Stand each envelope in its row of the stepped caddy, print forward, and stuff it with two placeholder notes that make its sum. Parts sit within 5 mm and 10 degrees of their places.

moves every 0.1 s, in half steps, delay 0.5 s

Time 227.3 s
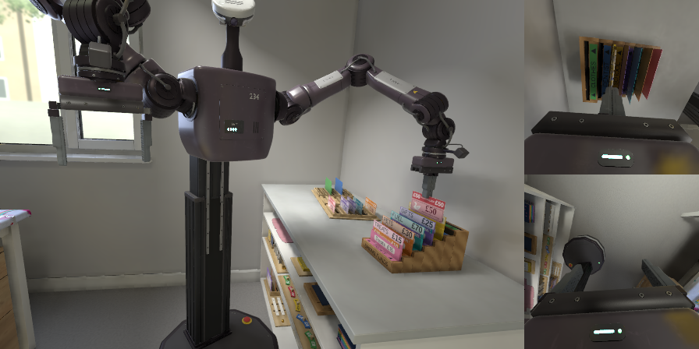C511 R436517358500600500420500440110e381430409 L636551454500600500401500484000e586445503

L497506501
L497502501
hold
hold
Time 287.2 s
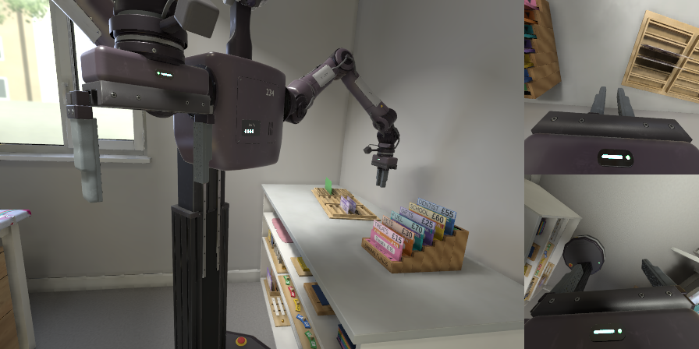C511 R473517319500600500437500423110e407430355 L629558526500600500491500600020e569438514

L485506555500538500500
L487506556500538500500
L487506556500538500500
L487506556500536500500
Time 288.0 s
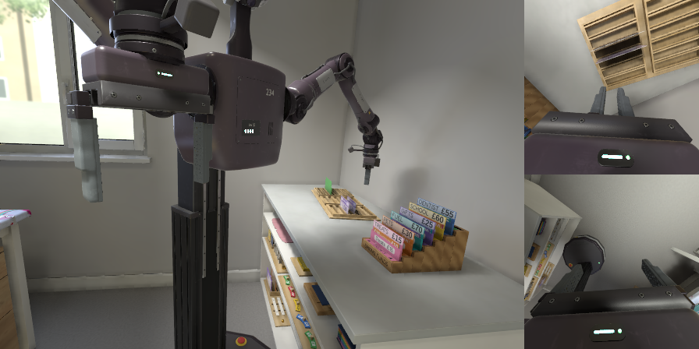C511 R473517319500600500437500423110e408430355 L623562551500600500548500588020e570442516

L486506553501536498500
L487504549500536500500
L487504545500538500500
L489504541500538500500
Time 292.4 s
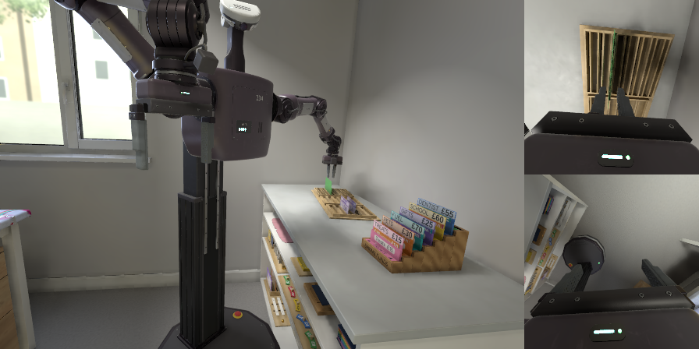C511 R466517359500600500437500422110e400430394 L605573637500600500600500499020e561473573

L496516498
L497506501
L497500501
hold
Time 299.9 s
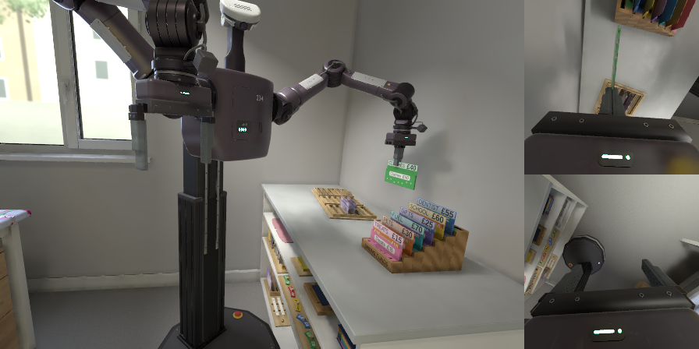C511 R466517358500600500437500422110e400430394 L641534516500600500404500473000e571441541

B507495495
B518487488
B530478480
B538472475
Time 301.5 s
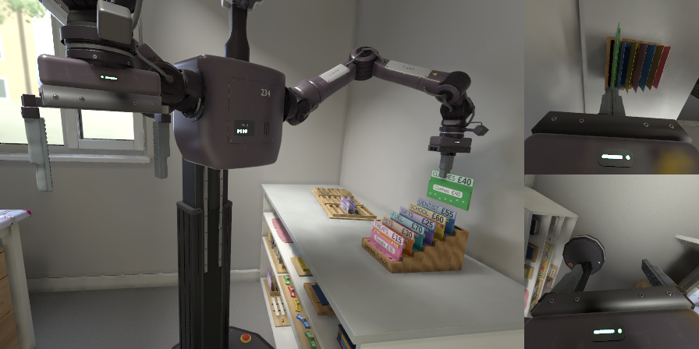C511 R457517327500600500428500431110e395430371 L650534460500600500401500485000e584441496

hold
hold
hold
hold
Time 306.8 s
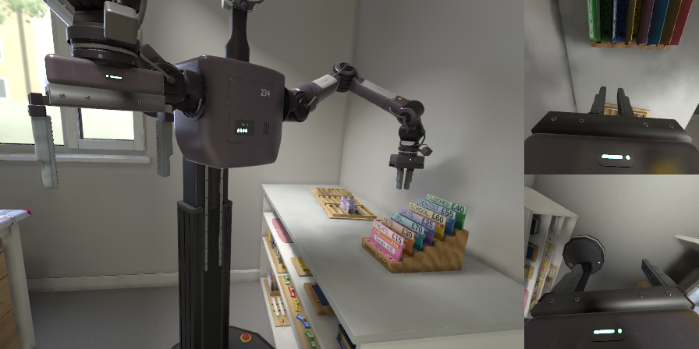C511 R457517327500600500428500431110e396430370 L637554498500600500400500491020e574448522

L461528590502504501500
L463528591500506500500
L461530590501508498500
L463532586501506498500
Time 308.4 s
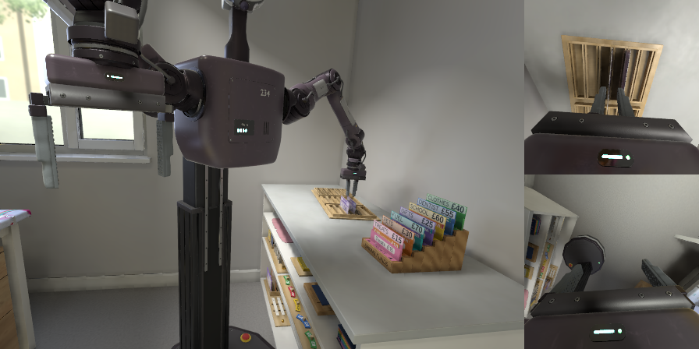C511 R457517327500600500428500431110e396430370 L611579559500600500400500501020e564452533

L497498496
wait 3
L499504502
L502512501
L502520501
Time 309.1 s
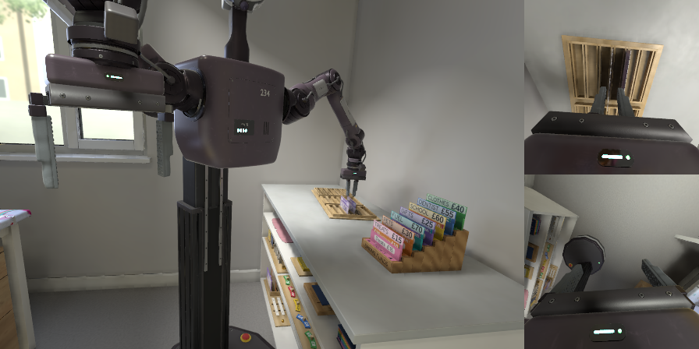C511 R457517327500600500428500431110e396430370 L611579559500600500400500501020e564452533

L502524501
L500520500
L497510501
L496502500
L496500500
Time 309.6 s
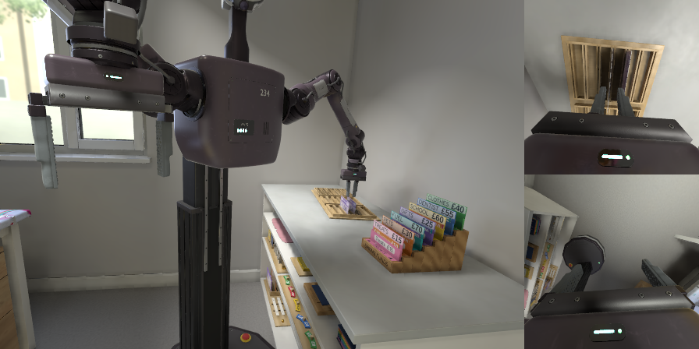C511 R457517327500600500428500431110e396430370 L611581559500600500400500501020e565453533

hold
L498498499500500500480
L498498499
hold
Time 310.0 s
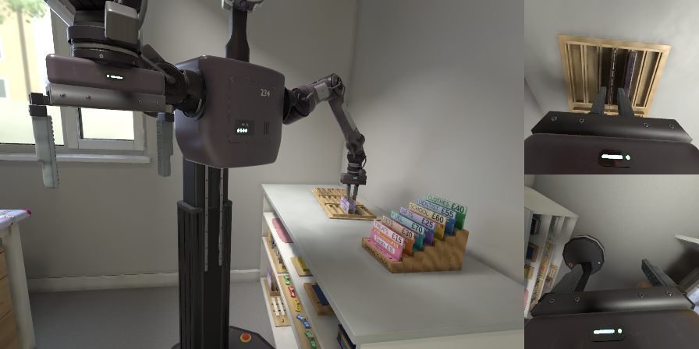C511 R457517327500600500428500431110e396430370 L612585559500600500400500501020e566457534

L497498501
hold
hold
hold
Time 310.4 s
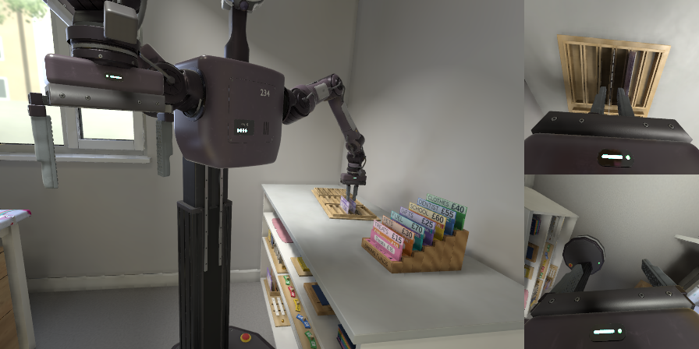C511 R457517327500600500428500431110e396430370 L612585559500600500400500501020e566457534

hold
L497486501
L498470499
L498446495
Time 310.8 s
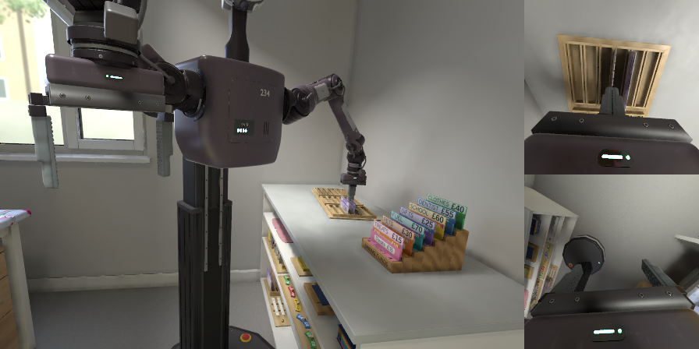C511 R457517327500600500428500431110e396430370 L612585559500600500400500501000e567457534

L502426487
L508416470
L514416451
L522426435500496500500
L526438424e492462474
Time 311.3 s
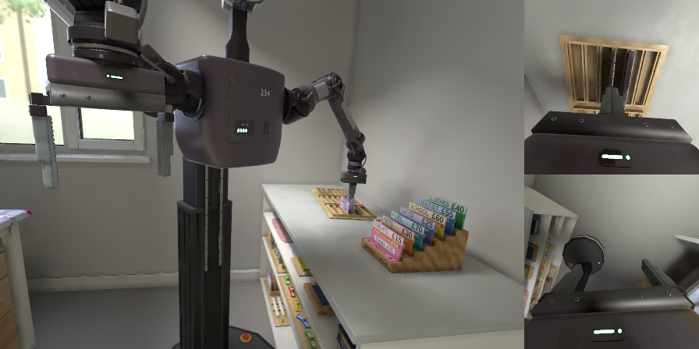C511 R457517328500600500428500431110e396430370 L612581559500600500400500501000e564452533

L527446416499496502500
L528452414499494502500
L529458412498494499500
L530462410498494499500
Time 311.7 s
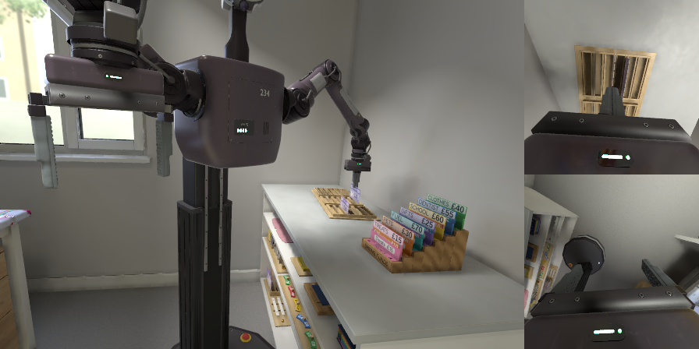C511 R457517327500600500428500431110e396430370 L615563551500600500400500501000e559441529

L530464410500496500500
L530464410500496500500
L530462410500496500500
L530462410500496500500e526496468
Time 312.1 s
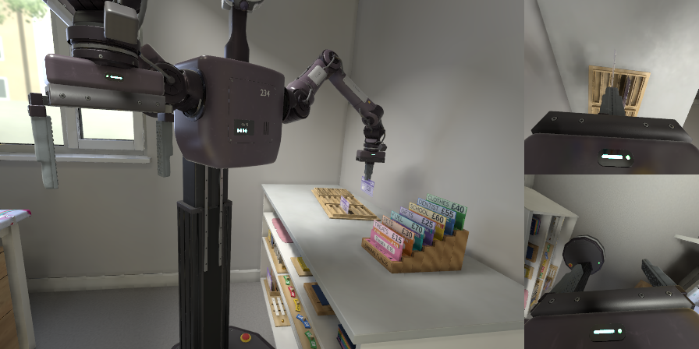C511 R457517327500600500428500431110e396430370 L621553534500600501400500497000e559436525

L529464407498496499500e529496463
L529464407498496499500
L530462410500496500500
L530462410500496500500
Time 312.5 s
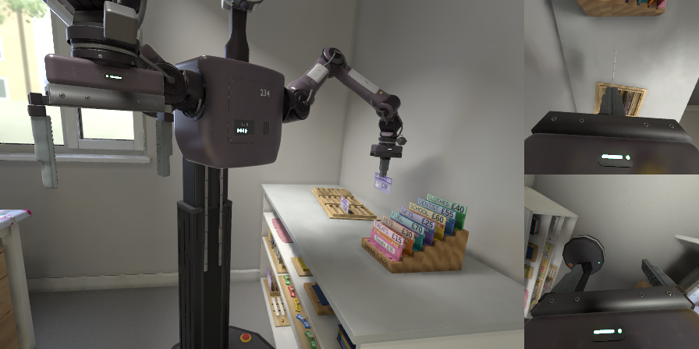C511 R457517327500600500428500431110e396430370 L628545514500600500400500493000e562435522

L531466408498494499500
L531470408498492499500
L530476410
L528486414500496500500
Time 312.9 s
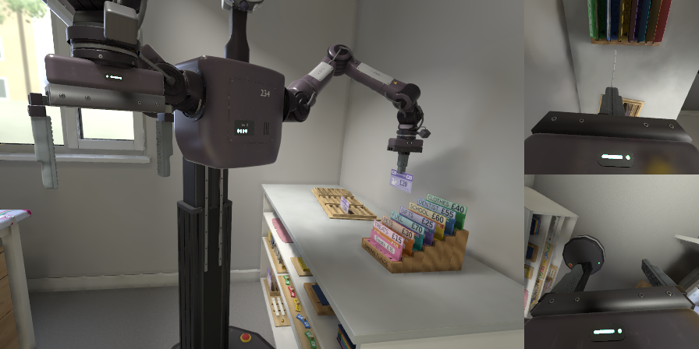C511 R457517327500600500428500431110e396430370 L636537494500600500400500490000e568434514

L522506431e533520449
L514520451
L507524477
L503518493
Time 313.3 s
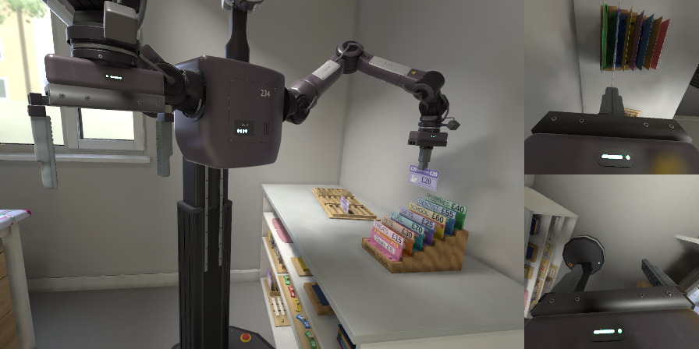C511 R457517327500600500428500431110e396430371 L643530474500600500401500485000e575434503

hold
L497500501
hold
hold
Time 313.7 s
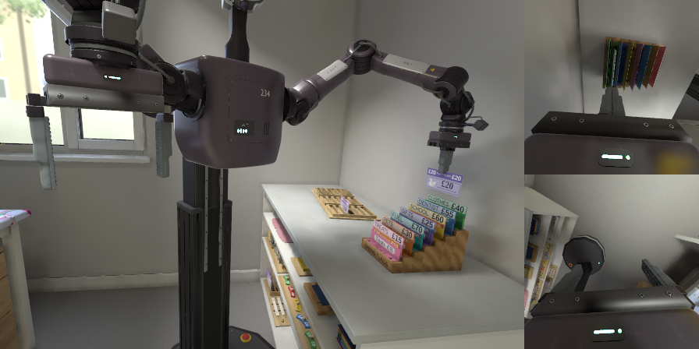C511 R457517327500600500428500431110e396430371 L649531457500600501401500484000e583438491

L499510502
L501522503498502499500
L505532503
L510536503
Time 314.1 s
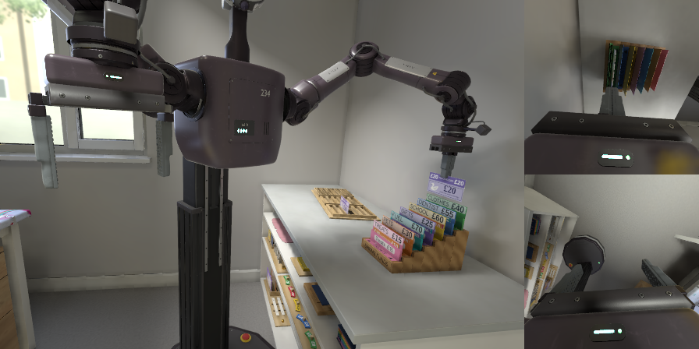C511 R457517327500600500428500431110e396430371 L649533457500600500401500484000e583438491

L509536504
L505534503
L500530500
L497526501
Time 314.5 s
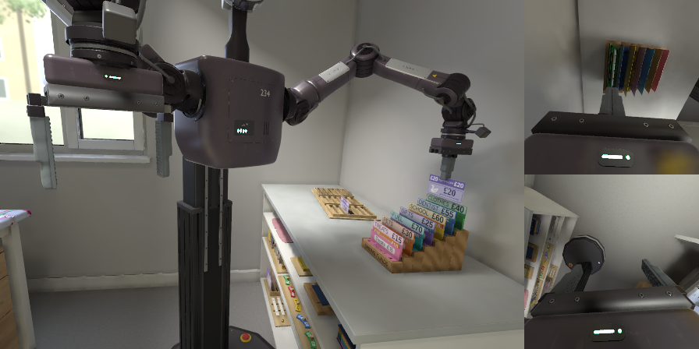C511 R457517327500600500428500431110e396430371 L650537457500600500401500485000e585440491

L496522500503500499500
L496520500
L497514501502500501500
L497506501
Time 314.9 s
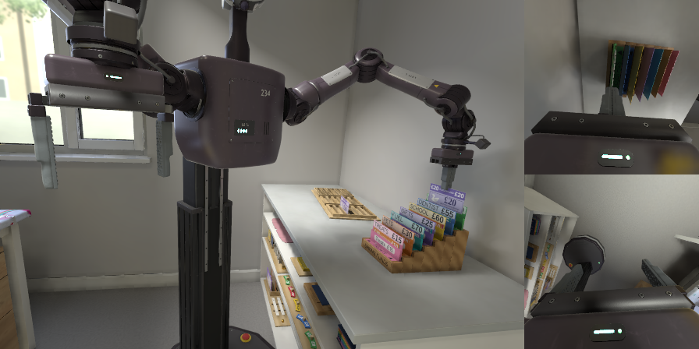C511 R457517327500600500428500431110e396430371 L652544457500600500401500485000e587444490

hold
L497500501
hold
hold
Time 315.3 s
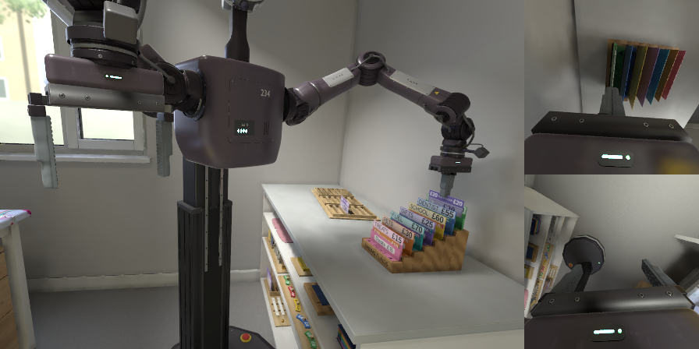C511 R457517327500600500428500431110e396430371 L652550457500600501401500485000e589446489

L497496501500500500520
hold
L497498501
hold
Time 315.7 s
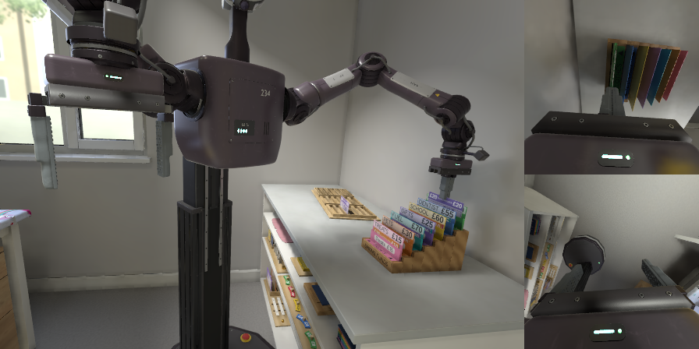C511 R457517327500600500428500431110e396430371 L652551457500600501401500485000e589447488

hold
hold
hold
hold
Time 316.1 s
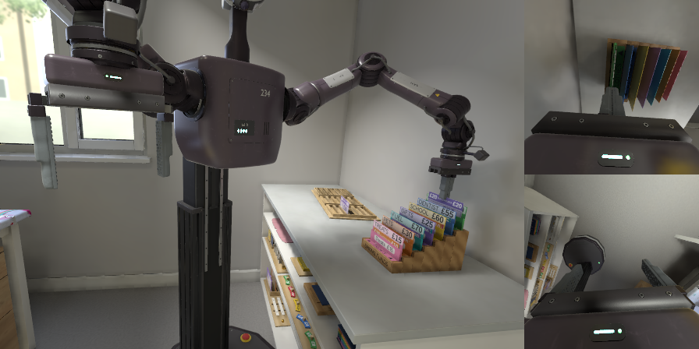C511 R457517327500600500428500431110e396430371 L651551457500600501401500485008e589447488

hold
L496486503
L495476511
L484472534
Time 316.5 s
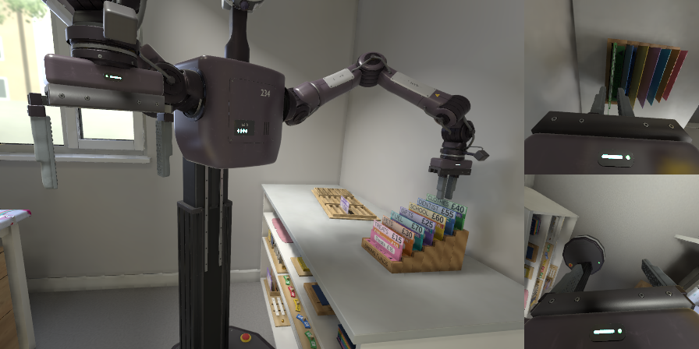C511 R457517327500600500428500431110e396430371 L651551457500600501401500485020e589447488

L470476561
L461490581501502498500
L457508590500506500500
L456520592500506500500e471498566
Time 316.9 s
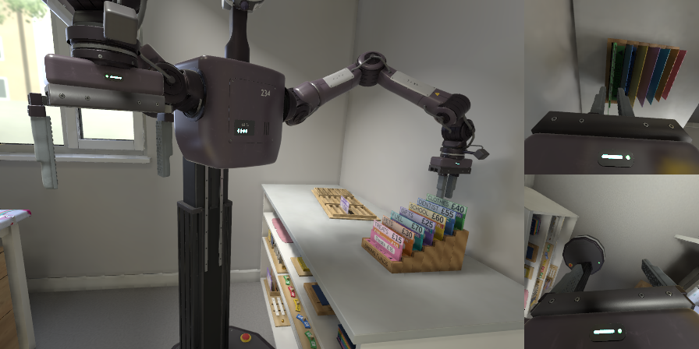C511 R457517327500600500428500431110e396430371 L651549457500600501401500485020e589446489

L457524590500506500500e468498558
L455526589e466498552
L455528589500504500500
L457526590500506500500
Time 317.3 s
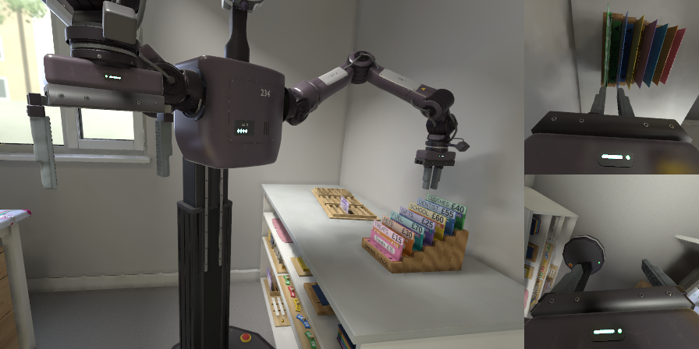C511 R457517327500600500428500431110e396430371 L644547474500600501401500487020e582443505

L456526592
L456528592502504501500
L454528591
L457526590500504500500
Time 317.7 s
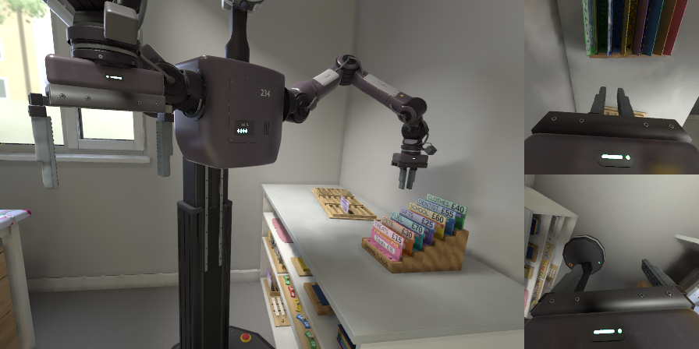C511 R457517327500600500428500431110e396430370 L634553493501600501400501490020e573442517

L457526590500504500500
L457528590500504500500e485494508
L457528590500504500500
L457528590501506498500
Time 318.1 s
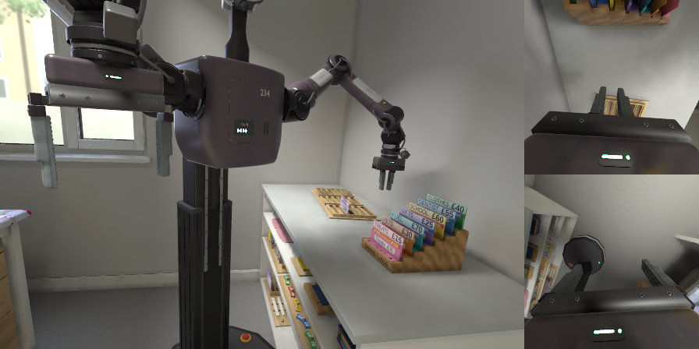C511 R457517327500600500428500431110e396430370 L626559511500600501400500494020e568441522

L457530588501506498500
L457532584500504500500
L462532579500504500500
L469530565
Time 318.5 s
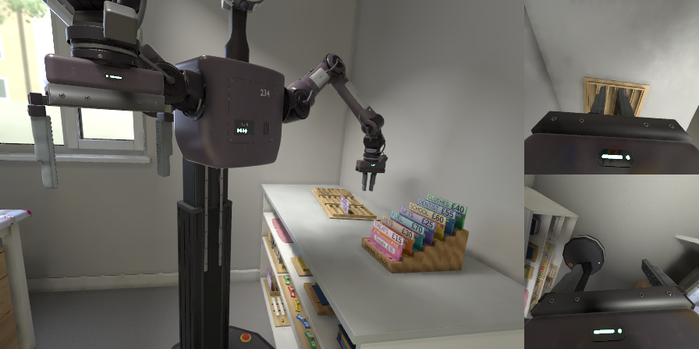C511 R457517327500600500428500431110e396430370 L617565531500600500400500497020e563440526

L475528548
L483522530
L491516514
L496508505
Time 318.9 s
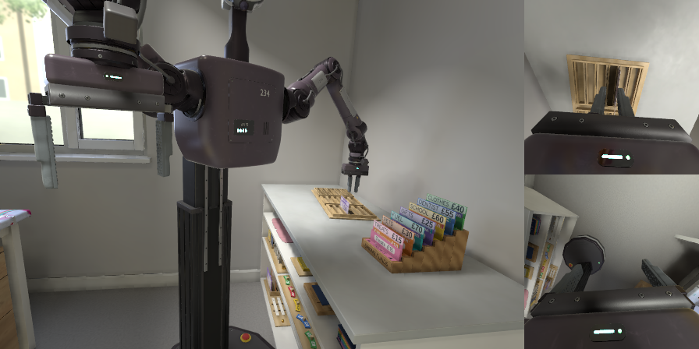C511 R457517327500600500428500431110e396430370 L607572550500600500400500500020e562442529

hold
hold
L498504499
L500510500
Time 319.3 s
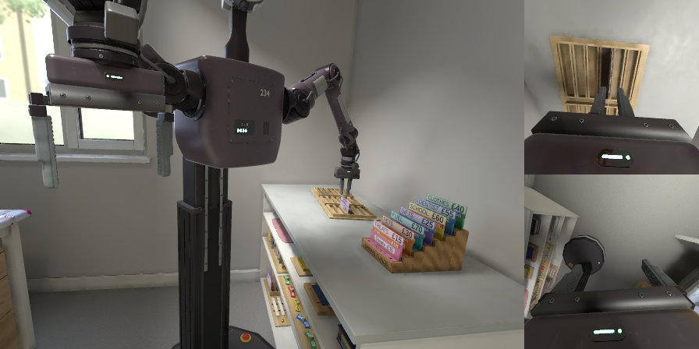C511 R457517327500600500428500431110e396430370 L603578559500600500400500501020e563447531

L502518501498500499500
L502524501
L498520499
L497510501
hold
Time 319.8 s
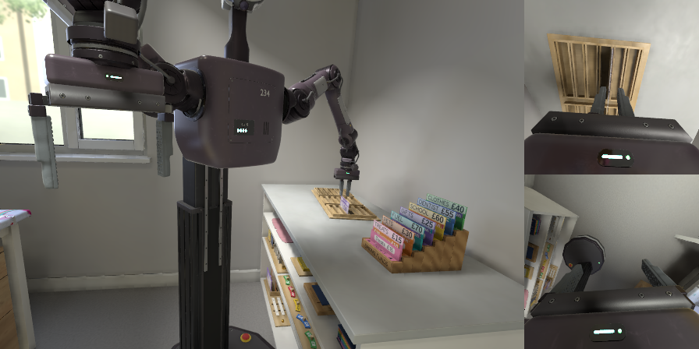C511 R457517327500600500428500431110e396430370 L603580559500600501400500501020e563448532

hold
L497498501500498500480
hold
hold
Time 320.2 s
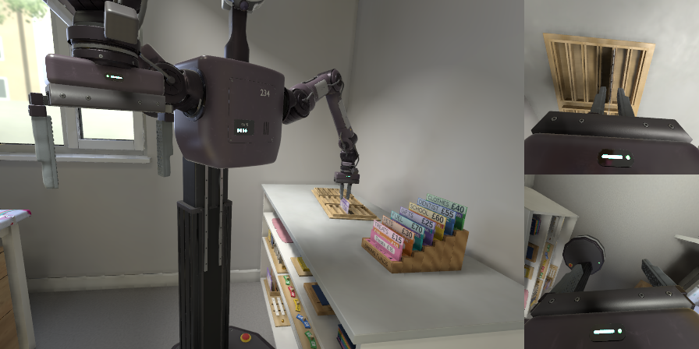C511 R457517327500600500428500431110e396430370 L604585559500600500400501501020e565453533

hold
hold
hold
hold
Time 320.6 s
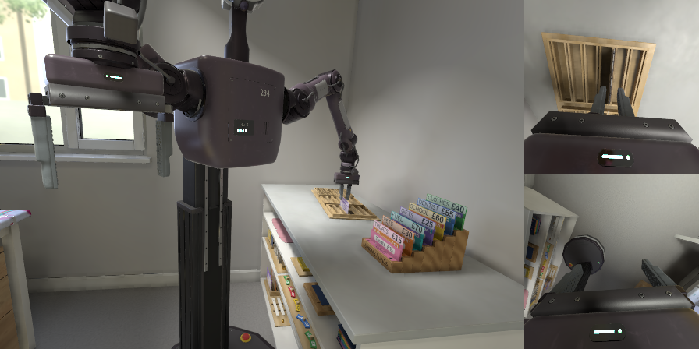C511 R457517327500600500428500431110e396430370 L604585559501600500400501501020e565453533

hold
L498486499
L498470499
L500446491
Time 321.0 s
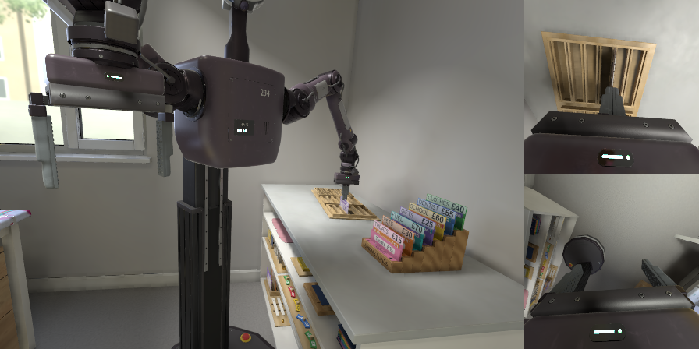C511 R457517327500600500428500431110e396430370 L604585559500600500400500500000e565453533

L505428480
L514420462
L522424442
L528434427499498502500
L532444420499496502500
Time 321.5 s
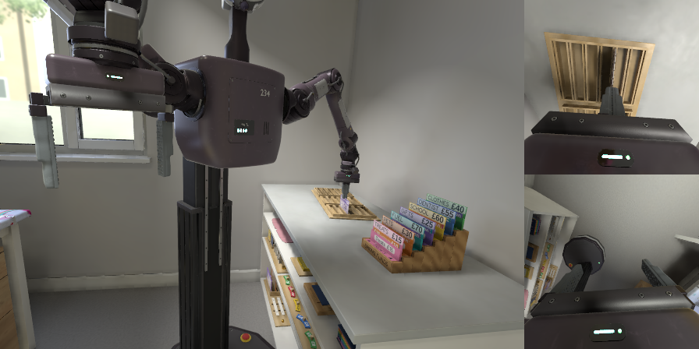C511 R457517327500600500428500431110e396430370 L604582559500600500400500500000e564450532

L534450416500494500500
L535454413500494500500
L534458412500496500500
L534460412498496499500e511488477
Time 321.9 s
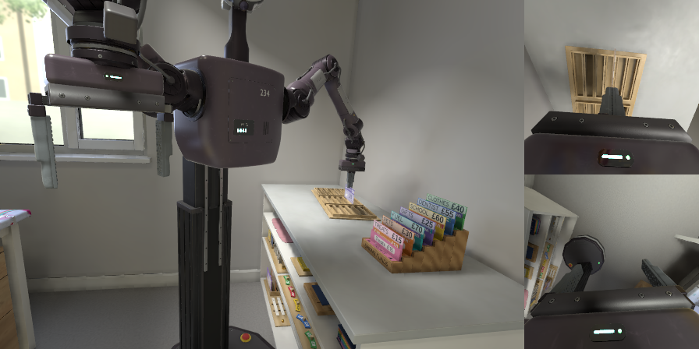C511 R457517327500600500428500431110e396430370 L607566551501600500400501500000e559439528

L535460413498496499500
L536460411500496500500
L536460411500496500500
L536460411500496500500e524506483
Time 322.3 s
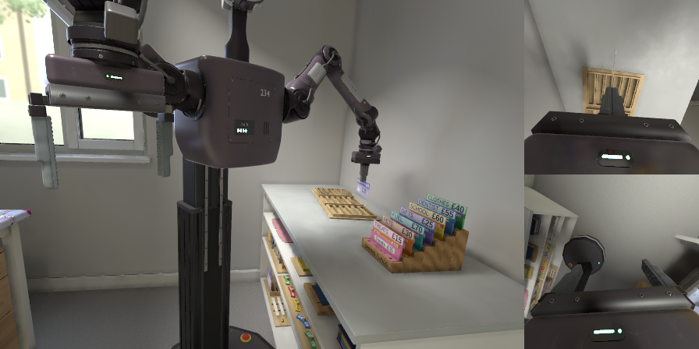C511 R457517327500600500428500431110e396430370 L615555532500600500400500496000e558433523

L534460410500496500500e528512487
L535460413e532508475
L535460413497496501500e533502460
L536460411
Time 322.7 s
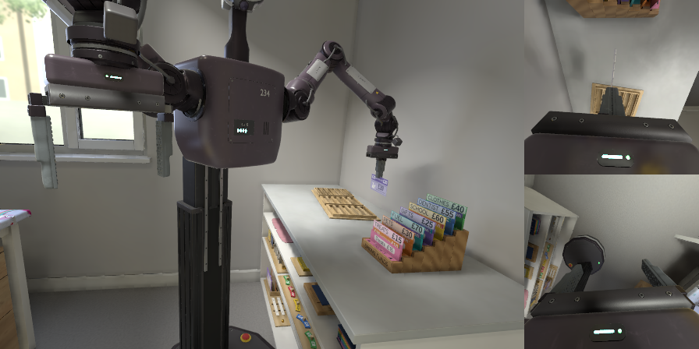C511 R457517327500600500428500431110e396430370 L625545510500600500400500493000e561430517

L535462408500494500500e537504451
L534466410500494500500e540510450
L535476413500496500500
L535486415498496499500e539516437
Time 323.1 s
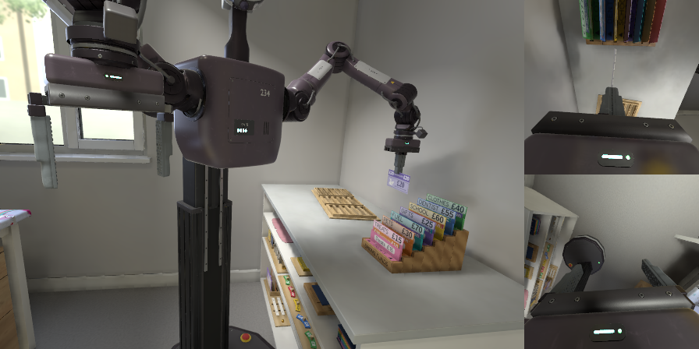C511 R457517327500600500428500431110e396430370 L632537493500600501400500491000e566432514

L527506431498498499500e538526454
L518524453
L509526478
L503518495
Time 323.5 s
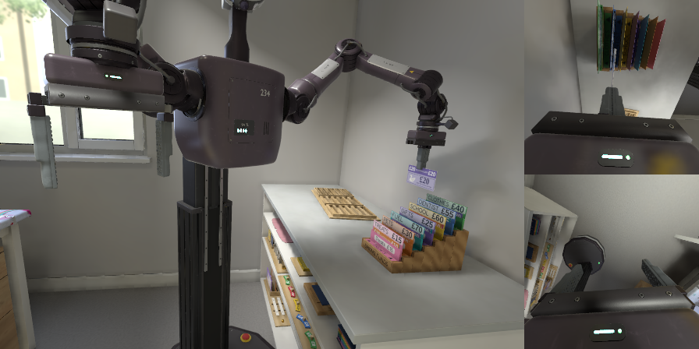C511 R457517327500600500428500431110e396430370 L641529473499600500401499486000e574433503

L497508501
L497502501
hold
hold
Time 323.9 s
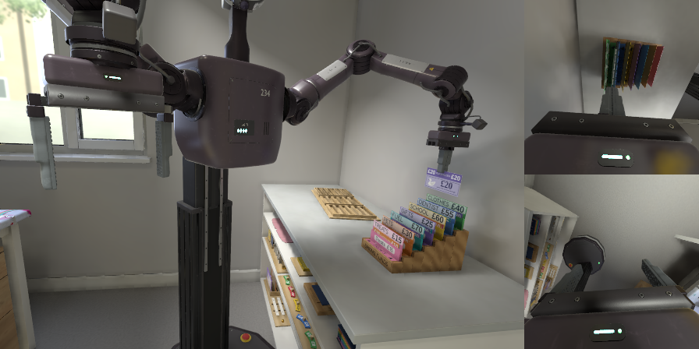C511 R457517327500600500428500431110e396430371 L648531458499600500401499485000e582437492

L499514502
L500528504
L502538505501498498500
L505540503
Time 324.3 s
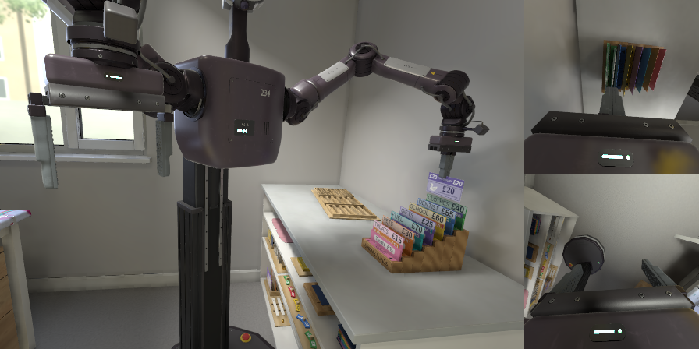C511 R457517327500600500428500431110e396430371 L648533457500600500401500485000e583438492

L507532503
L510520503
L508512502
L505510503
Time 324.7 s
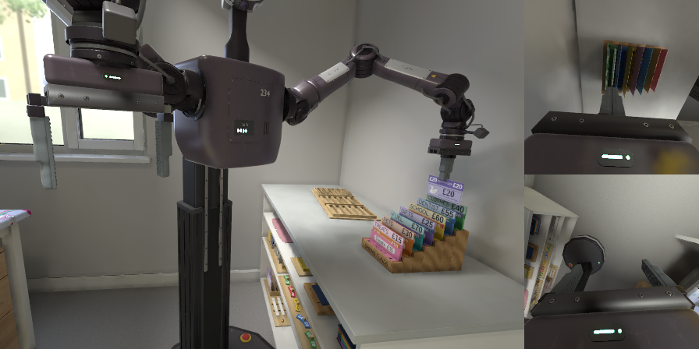C511 R457517327500600500428500431110e396430371 L648537457500600500401500485000e584440492

L501514503
L497518501
L497520501
L497520501
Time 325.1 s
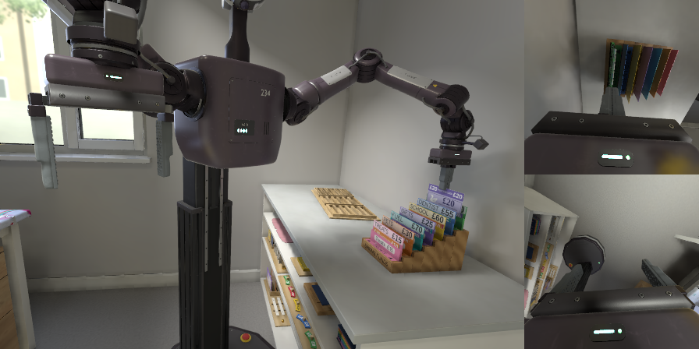C511 R457517327500600500428500431110e396430371 L651544457500600500401500484000e587444491

L497514501
L496506500
hold
L497500501
